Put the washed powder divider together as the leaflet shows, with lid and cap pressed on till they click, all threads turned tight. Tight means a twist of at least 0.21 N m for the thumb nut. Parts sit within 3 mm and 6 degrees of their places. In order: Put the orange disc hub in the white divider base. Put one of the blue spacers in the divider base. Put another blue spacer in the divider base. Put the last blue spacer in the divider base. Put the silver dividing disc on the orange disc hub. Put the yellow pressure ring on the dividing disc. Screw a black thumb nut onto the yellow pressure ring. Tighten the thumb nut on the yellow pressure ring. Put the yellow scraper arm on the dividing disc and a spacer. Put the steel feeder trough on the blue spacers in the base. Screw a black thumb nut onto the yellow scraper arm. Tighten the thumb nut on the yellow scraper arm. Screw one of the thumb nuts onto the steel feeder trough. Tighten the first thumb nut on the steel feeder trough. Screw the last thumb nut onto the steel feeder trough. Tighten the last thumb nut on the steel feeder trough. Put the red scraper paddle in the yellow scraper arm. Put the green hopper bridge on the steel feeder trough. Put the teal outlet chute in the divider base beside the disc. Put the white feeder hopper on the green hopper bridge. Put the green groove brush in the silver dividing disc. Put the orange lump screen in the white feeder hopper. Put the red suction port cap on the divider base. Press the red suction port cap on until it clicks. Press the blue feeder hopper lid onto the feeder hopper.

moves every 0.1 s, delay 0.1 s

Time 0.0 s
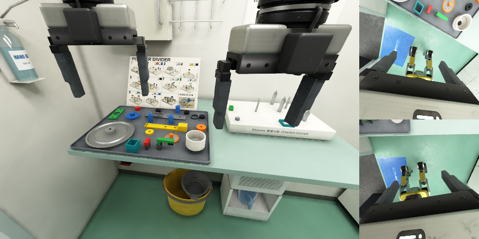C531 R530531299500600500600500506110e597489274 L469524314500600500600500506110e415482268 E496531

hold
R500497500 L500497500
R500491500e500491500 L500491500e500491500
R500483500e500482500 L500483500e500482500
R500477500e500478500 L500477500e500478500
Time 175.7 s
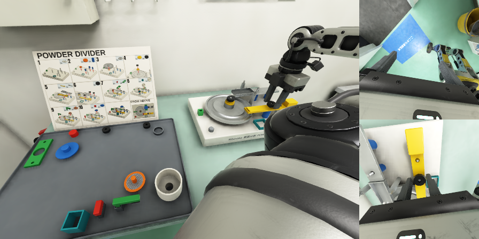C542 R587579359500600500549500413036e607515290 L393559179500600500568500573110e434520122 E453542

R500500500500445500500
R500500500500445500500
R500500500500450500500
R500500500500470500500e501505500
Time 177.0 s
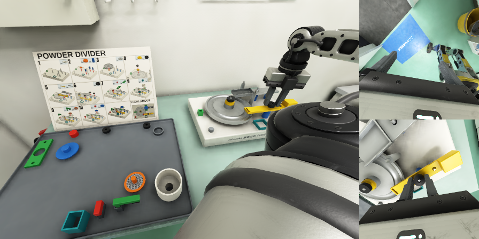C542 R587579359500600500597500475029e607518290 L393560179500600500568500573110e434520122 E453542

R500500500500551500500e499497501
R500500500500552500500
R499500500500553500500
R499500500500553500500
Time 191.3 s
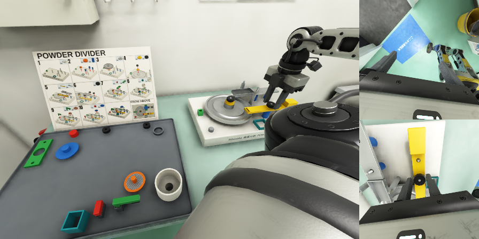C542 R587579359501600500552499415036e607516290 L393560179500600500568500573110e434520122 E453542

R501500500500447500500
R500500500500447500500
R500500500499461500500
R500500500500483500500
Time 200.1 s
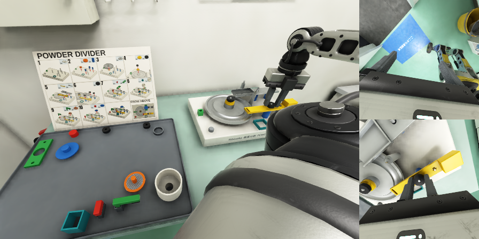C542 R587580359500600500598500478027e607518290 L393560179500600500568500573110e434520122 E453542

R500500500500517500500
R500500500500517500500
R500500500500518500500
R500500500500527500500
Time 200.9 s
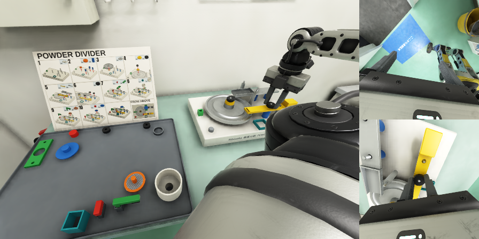C542 R587580359500600499545500411027e607516290 L393560179500600500568500573110e434521122 E453542

R499500501500529500500
R499500501500521500500
R499500501500518500500
R499500501500517500500
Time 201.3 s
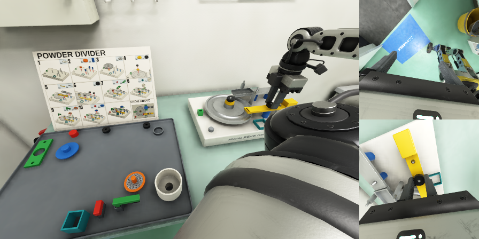C542 R587580359500600499502499400027e606514290 L393560179500600500568500573110e434520122 E453542

R499500501500517500500
R499500501500517500500e500501501
R499500501500517500500
R499500501500517500500
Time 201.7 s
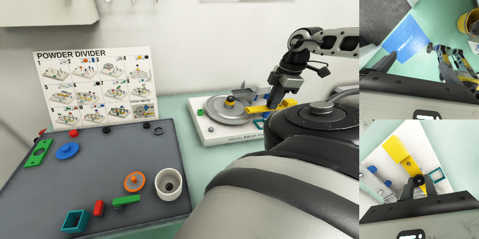C542 R587580358500600500476500403027e606514290 L393560179500600500568500573110e434520122 E453542

R499500501500517500500
R499500502500517500500
R499500502500517500500
R499500502500526500500
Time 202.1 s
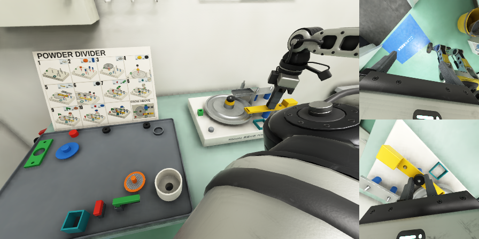C542 R587580358500600500452500412027e606513290 L393560179500600500568500573110e434520122 E453542

R499500502500541500500e499496501
R499500502500550500500
R500501502500552499500
R500501502500552499500e497494502
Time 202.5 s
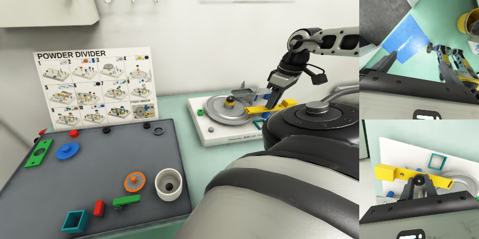C542 R587580358500600499410500457027e605510291 L393560179500600500568500573110e434520122 E453542

R500501502501553499500
R500501502501553499500
R500501502501553499500
R500501502501544500500e498494501
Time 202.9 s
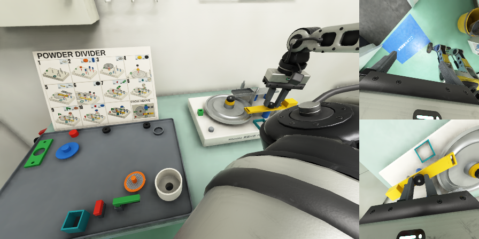C542 R586580358500600499406501534027e603506292 L393560179500600500568500573110e434520122 E453542

R500500500500485500500
hold
hold
hold
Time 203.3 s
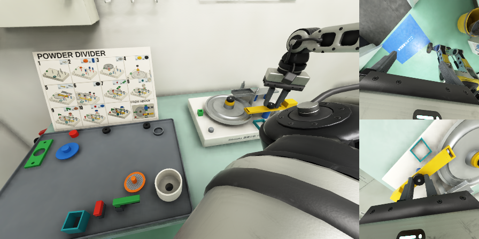C542 R586580358500600499405501531027e604507291 L393560179500600500568500573110e434520122 E453542

hold
R500500500500508500500
R500500500500518500500
R500500500500524500500
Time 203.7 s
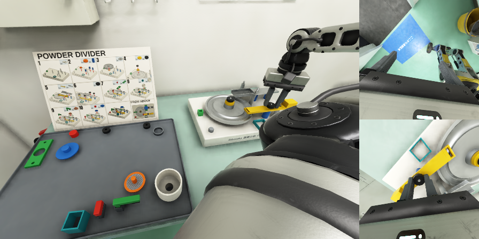C542 R586580358500600499409501542027e603506291 L393560179500600500568500573110e434520122 E453542

R500500500500525500500
R500500500500524500500
R500500500500523500500
R500500500500519500500
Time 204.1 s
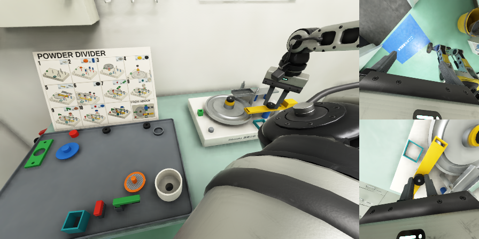C542 R586580358500600499427500569028e602504292 L393560179500600500568500573110e434520122 E453542

R500500500500513500500
R500500500500507500500
hold
hold
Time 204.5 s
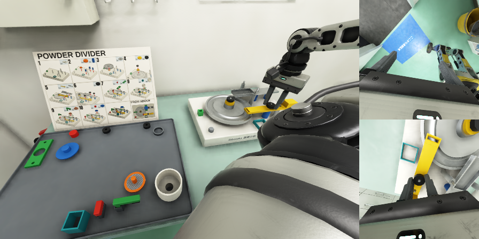C542 R586580358500600499435500576029e602503292 L393560179500600500568500573110e434520122 E453542

R500500500500502500510
hold
hold
hold
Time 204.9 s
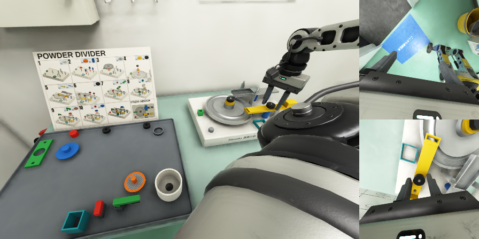C542 R586580358500600499436500577039e602503292 L393560179500600500568500573110e434520122 E453542

R500495500
R499487500e500500497
R496481500500499499500e500499497
R490481500500497500500
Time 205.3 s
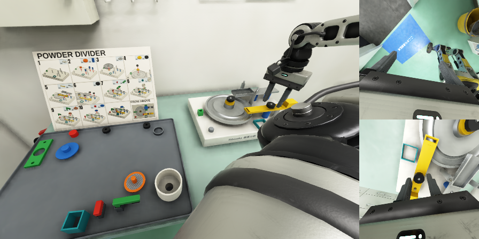C542 R586575358500600499436501577039e602502291 L393560179500600500568500573110e434520122 E453542

R485485500500494500500
R480492500499490500500
R478496500499487500500
R480498500500484500500
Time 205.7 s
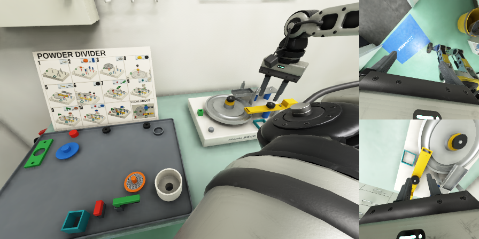C542 R578570358500600499426501567039e601502292 L393560179500600500568500573110e434520122 E453542

R482498500500482500500
R483498500500481500500
R483499500500481501500
R482499500500482501500
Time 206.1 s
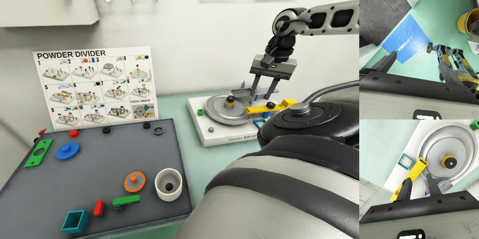C542 R570570358501600499410501543039e601503295 L393560179500600500568500573110e434520122 E453542

R482498500500482500500
R482499500500482500500
R483499500500482500500
R483499500500481500500
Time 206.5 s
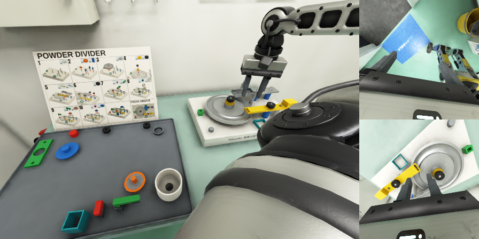C542 R562569358501600499401501517039e600505299 L393560179500600500568500573110e434520122 E453542

R482500499500481500500e499509510
R482500500500482501500
R483500500500482501500
R483500500500482500500
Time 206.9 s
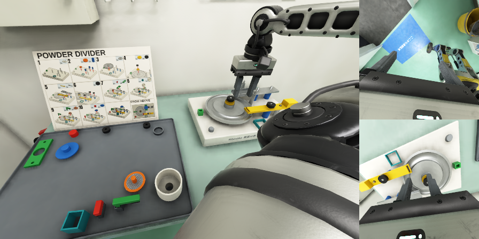C542 R555569358500600500400500492039e600507302 L393560179500600500568500573110e434520122 E453542

R482500500500481500500
R482500500500481500500
R483500500500482500500
R483500500500482500500
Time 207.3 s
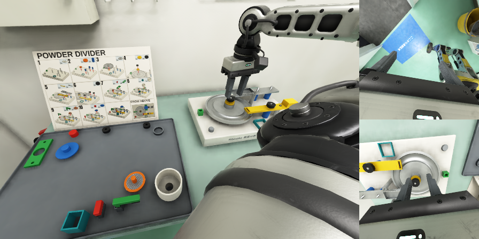C542 R547569358501600500408501461039e598511308 L393560179500600500568500573110e434520122 E453542

R482501500500482501500
R482503500500482501500
R483503500500481500500
R483504499500481500500
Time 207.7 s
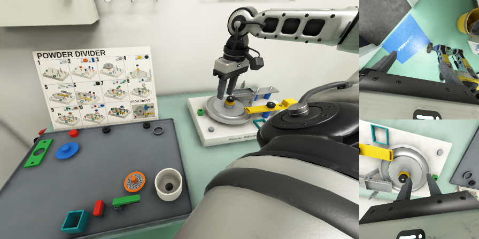C542 R539570358500600500423500437039e595514314 L393560179500600500568500573110e434520122 E453542

R482505499499482500500
R482505500500482500500
R482505501500482500500
R483505500500482500500
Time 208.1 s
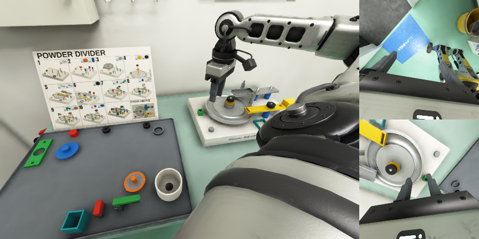C542 R532571358501600500441500420039e593518319 L393560179500600500568500573110e434520122 E453542

R483505500500482500500
R482505500500481500500
R482506500500481501500
R483505500500482501500
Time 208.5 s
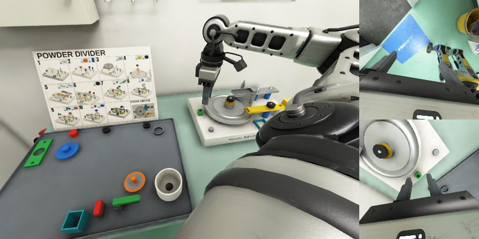C542 R523574358500600500469500405039e587526326 L393560179500600500568500573110e434520122 E453542

R483505499500482500500
R482505500500482500500
R482505500500482500500
R483505500500481500500
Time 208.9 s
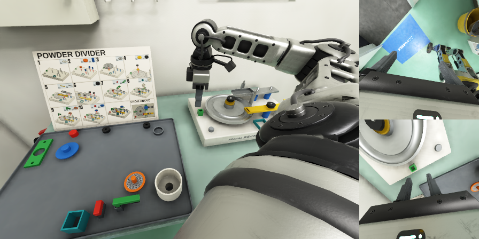C542 R516576358500600500497500400039e581534332 L393560179500600500568500573110e434520122 E453542

R483505500500481500500
R482505500500482500500
R482506499500482500500
R483506500500482500500e484509508
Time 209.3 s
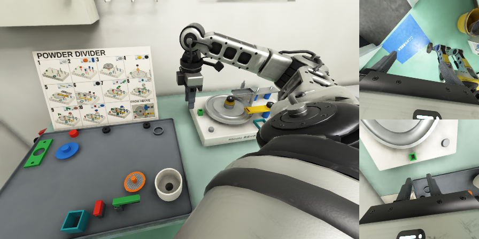C542 R508579358501600500525500403039e574541336 L393560179500600500568500573110e434520122 E453542

R483505500500482500500
R482505500500482501500
R482505500500481500500
R483505500500481500500
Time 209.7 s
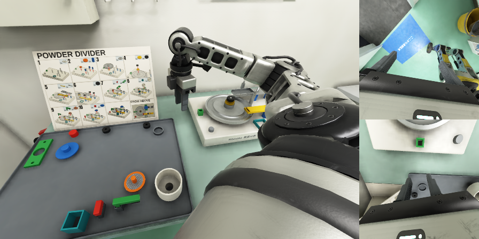C542 R500581358501600500551499414039e566545339 L393560179500600500568500573110e434520122 E453542

R483505499500482500500
R482505499500482500500e486503505
R482505500500482500500e486500505
R482505501500482501500
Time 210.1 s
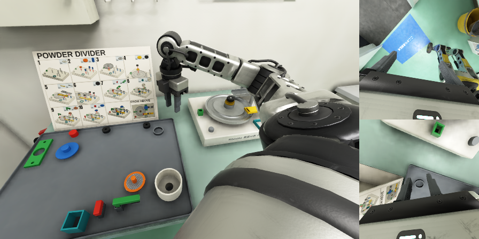C542 R492583358501600500573499432039e559547342 L393560179500600500568500573110e434520122 E453542

R483506500500482501500
R483505500500481500500
R482505500500481500500
R482505499500482500500e485498504
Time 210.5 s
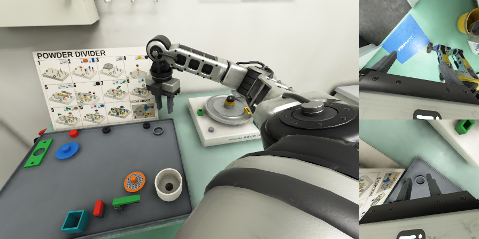C542 R485586358501600500589499455039e552550343 L393560179500600500568500573110e434520122 E453542

R483505500500482500500e486496504
R483505500500482500500
R482506500500482500500
R481506500500482501500
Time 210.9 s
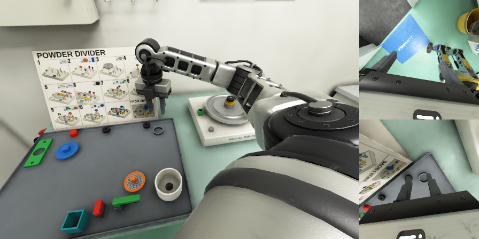C542 R477588358501600500598499481039e545549344 L393559179500600500568500573110e434520122 E453542

R480508499500485501500
R478511499500489500500
R481515500500493500500
R489518500
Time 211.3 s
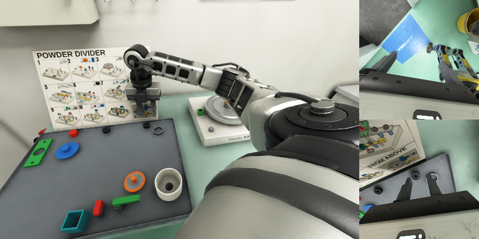C542 R468592358501600499600499500039e537551344 L393559179500600500568500573110e434520122 E453542

R496517500500499500500
R498512500
R500507500
hold
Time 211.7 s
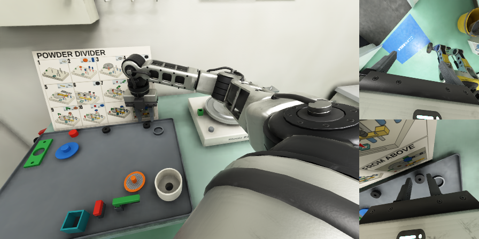C542 R467598358501600499600499501039e536553344 L393559179500600500568500573110e434520122 E453542

hold
R500500500
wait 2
R499502495501499500500
R499505491501498501500
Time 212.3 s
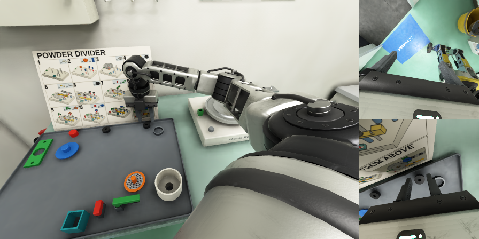C542 R467598358500600500600500501039e537553344 L393559179500600500568500573110e434520122 E453542

R499508493
R500510498
R500509500
R500505500
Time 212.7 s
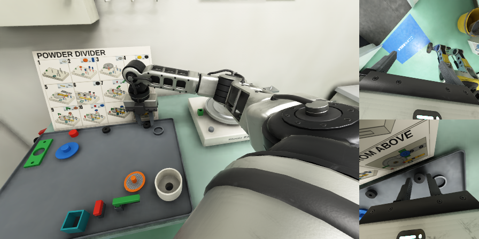C542 R466602355500600500600500502039e537555343 L393559179500600500568500573110e434520122 E453542

R500502500
hold
hold
R500500500500500500477
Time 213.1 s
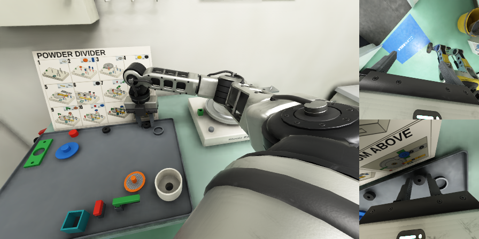C542 R466603355500600500600500502039e537555343 L393559179500600500568500573110e434520122 E453542

hold
hold
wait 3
R501491501
R504481503
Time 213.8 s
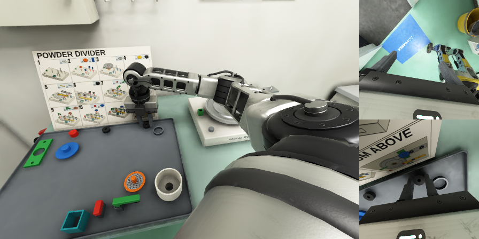C542 R466603355500600500600500502029e537555343 L393559179500600500568500573110e434520122 E453542

R511473509
R518469516500501500500
R525466521500503500500
R531467523500504499500
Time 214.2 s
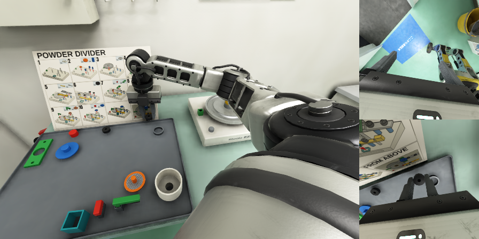C542 R472590360499600500600501501029e543549345 L393559179500600500568500573110e434520122 E453542

R535473523500504499500
R538481522500505500500
R542488522500506500500
R546492521499507499500
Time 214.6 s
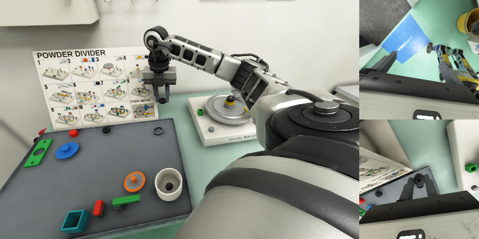C542 R488579370500600500600500494029e555543344 L393559179500600500568500573110e434520122 E453542

R549494519499507499500
R551495517500507500500
R551494515501507500500
R551494513500507499500
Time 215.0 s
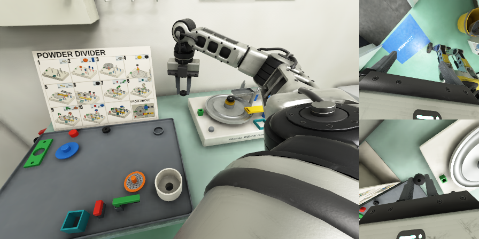C542 R510577378500600500599500483029e570538338 L393559179500600500568500573110e434520122 E453542

R551494511500507499500
R552494510500507500500
R552493508500507500500
R553494507500507500500
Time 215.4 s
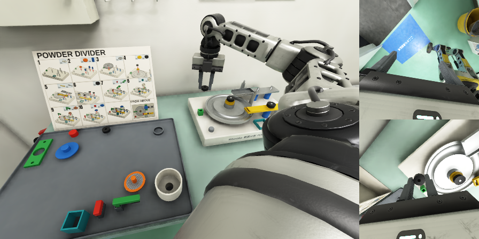C542 R533574383500600500596500473029e583532331 L393559179500600500568500573110e434520122 E453542

R553494506500506500500
R553494506500506500500
R552494506500507499500
R552494506500507499500
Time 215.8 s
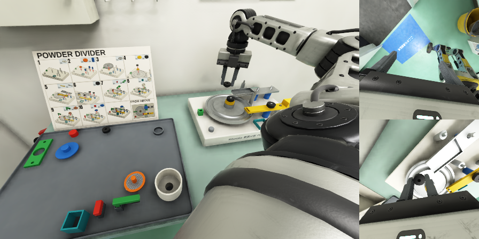C542 R556571386500600500593500463029e591525322 L393559179500600500568500573110e434520122 E453542

R551494506500507500500
R549494506500506500500
R541496506500504499500
R533499505500503499500
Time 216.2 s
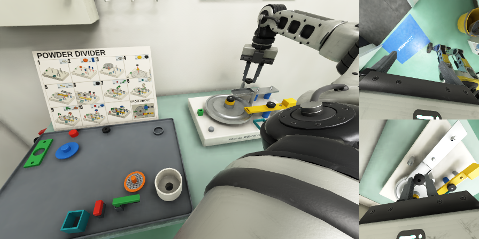C542 R578569388500600500589500455029e594522319 L393559179500600500568500573110e434520122 E453542

R522505503
R514509502501501500500
R507510502
R503508501
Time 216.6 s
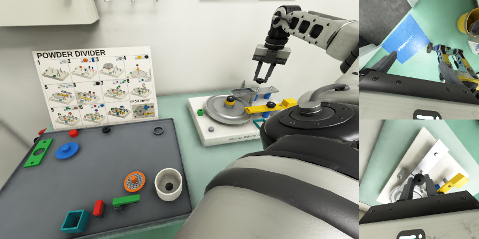C542 R586571389500600500588500453029e594522318 L393559179500600500568500573110e434520122 E453542

hold
hold
hold
hold
hold
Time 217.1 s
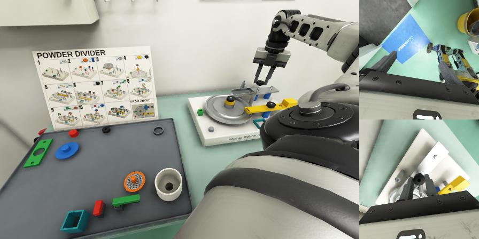C542 R587573390500600500588500453029e594522318 L393559179500600500568500573110e434520122 E453542

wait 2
R500501499
R500502499
R500503499
R501503499
R501503499
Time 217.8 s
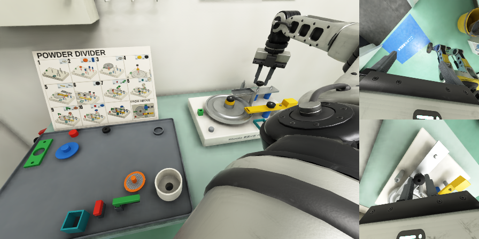C542 R587574389500600500588500453029e595522317 L393559179500600500568500573110e434520122 E453542

R500504499
R500505500
R500505500
R500505500
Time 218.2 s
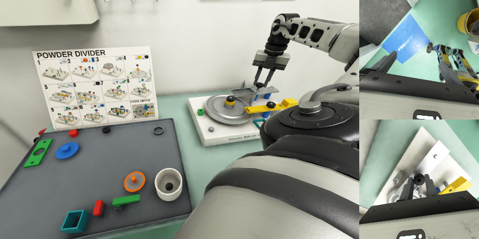C542 R588576389500600500588500452029e595522317 L393559179500600500568500573110e434520122 E453542

R500504500
R500504500
R500505500
R499504500
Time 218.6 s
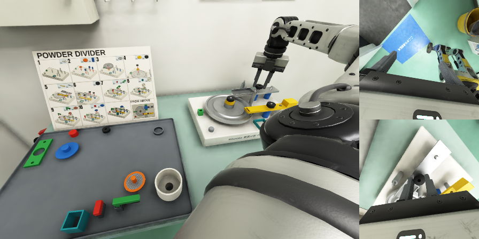C542 R588577389500600500588500452029e595522317 L393559179500600500568500573110e434520122 E453542

R499503500
hold
hold
R500502500499503500500
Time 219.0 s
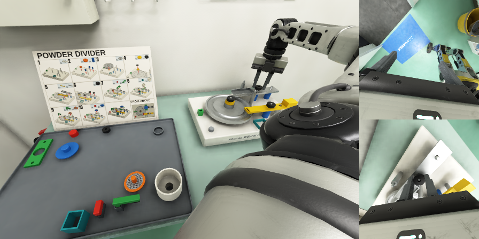C542 R587578389500600501588500453029e595522317 L393560179500600500568500573110e434520122 E453542

R500502500499519500500
R500502500500537500500
R500501500500546500500
R500501500500547500500
